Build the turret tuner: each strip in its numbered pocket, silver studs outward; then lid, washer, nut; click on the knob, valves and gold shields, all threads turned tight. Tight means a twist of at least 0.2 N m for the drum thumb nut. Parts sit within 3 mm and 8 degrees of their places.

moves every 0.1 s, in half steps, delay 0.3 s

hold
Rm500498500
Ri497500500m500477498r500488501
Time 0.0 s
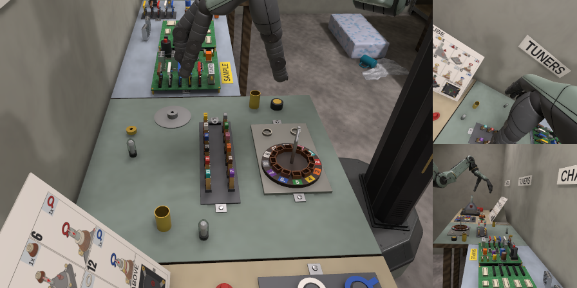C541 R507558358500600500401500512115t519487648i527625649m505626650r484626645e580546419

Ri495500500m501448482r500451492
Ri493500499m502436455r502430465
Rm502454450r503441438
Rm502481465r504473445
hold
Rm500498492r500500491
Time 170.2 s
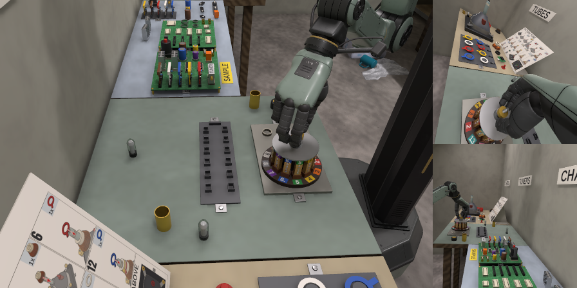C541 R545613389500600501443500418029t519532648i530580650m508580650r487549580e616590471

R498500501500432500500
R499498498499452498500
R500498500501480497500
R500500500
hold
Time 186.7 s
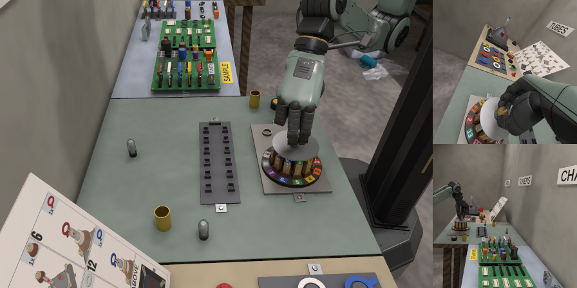C541 R546613389500600500457500410016t518539648i532572649m513577650r487549575e614590470

R497500502501544502500t513534486i497485495m499479491r500501497
R499498498501544502500t514533486i496484494m500483492r500501497
R499498498500542500500t514531487i495485494m500485493
R499500498500544500500t516528489i496486494m500486493r500501498
R501498497500544500500t516527490m500488495r500501499
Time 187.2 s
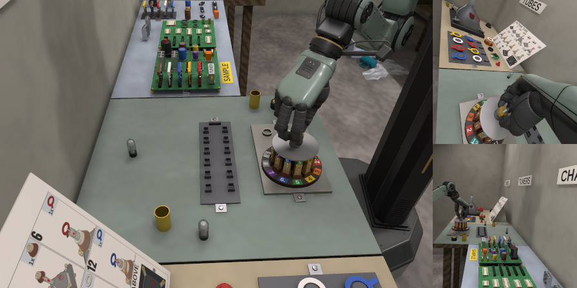C541 R546613389500600500425500434014t513540647i533573650m507574649r487550570e618590471

R504498495500542500500t516526490m500493497
R505498492502542499500t517526490i496483494
R504498491502542499500t518526490
R503498489500542500500t518527489i496482493
R503498489500542500500t519528489i496481493
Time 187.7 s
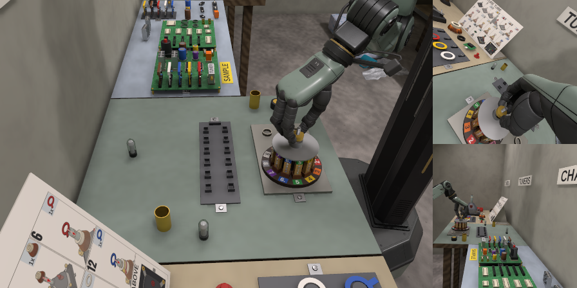C541 R545613390500600499405499469012t513541647i532575650m508569647r487551568e617590469

R501498490500542500500
R501498490499542498500t519529488
R499498491501542497500
R499498491502542499500t522528489i495480493
R497498488500540500500t510525491i496485495m500495498
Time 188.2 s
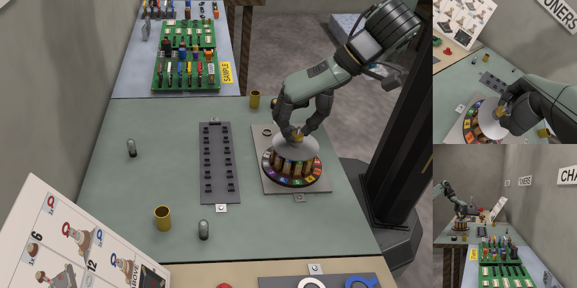C541 R546613390499600500400499509012t513541647i533575650m508569647r487551568e614589461

R496498486500526500500t509523491m500498499
Rt511520493i497486495
R496498489499500498500t513517494
Rt514516495i498487496
R499500498500500500500
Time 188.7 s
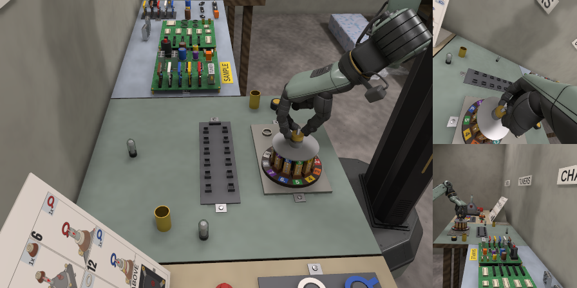C541 R546613390499600500410499543006t509545646i531575650m508565646r487551568e611587452

hold
hold
hold
R500500500500500500500
hold
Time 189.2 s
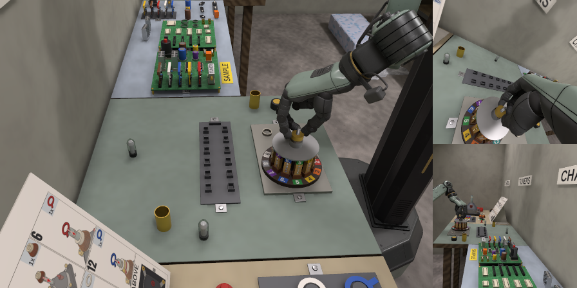C541 R546613390499600501410498544006t510545646i532575650m508565645r487551568e611587453

Rt510519494i497485496m500497500
hold
Rt510519494
R497500490t510515496i497487496m500501501r500500501
R495498484498498497500t509503500i498495498m500508503r500498505
